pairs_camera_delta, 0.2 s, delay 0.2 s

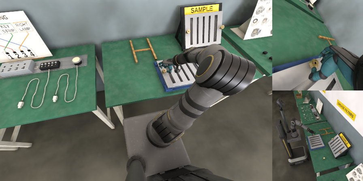R 194 -139 713, 0 50 86, -71 -60 36, 24, tips 13 14 90, 14 64 91, 6 37 62. Base. Camera 602, 0 -50 -86

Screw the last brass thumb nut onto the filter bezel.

position x=+0 y=-16 z=-29 rotation rx=+0.1 ry=+0.1 rz=-0.1 grip=+1 thumb thumb_x=+0 thumb_y=+0 thumb_z=+0 index index_x=+0 index_y=+0 index_z=+0 middle middle_x=+0 middle_y=+0 middle_z=+0 | base forward=+0 left=+0 turn_left=+0.0
